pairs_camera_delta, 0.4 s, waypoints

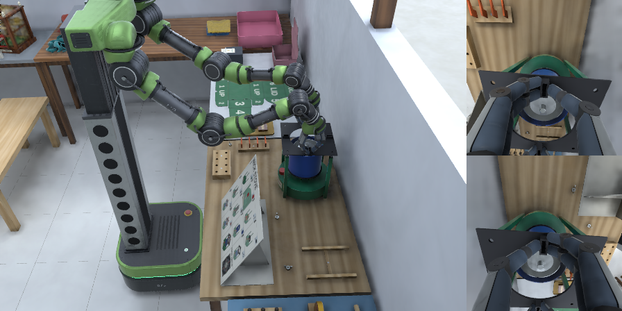R 304 -24 1625, 0 76 65, -99 9 -10, 7, tips 0 -13 144, 12 13 145, -12 10 146. L 311 -144 1763, 0 76 65, 100 4 -4, 7, tips 0 13 144, 12 -12 146, -12 -11 146. Base. Camera 1327, -4 -76 -65

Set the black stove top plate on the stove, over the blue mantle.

R: position x=-1 y=+5 z=+4 rotation rx=+0.2 ry=+0.7 rz=+0.0 grip=-7 thumb thumb_x=+0 thumb_y=+17 thumb_z=-8 index index_x=+0 index_y=-16 index_z=-8 middle middle_x=+0 middle_y=-19 middle_z=-10 | L: position x=-1 y=+5 z=+4 rotation rx=-0.3 ry=+0.6 rz=-0.7 grip=-7 thumb thumb_x=+0 thumb_y=-18 thumb_z=-8 index index_x=+0 index_y=+17 index_z=-8 middle middle_x=+0 middle_y=+18 middle_z=-9 | base forward=+0 left=+0 turn_left=+0.0
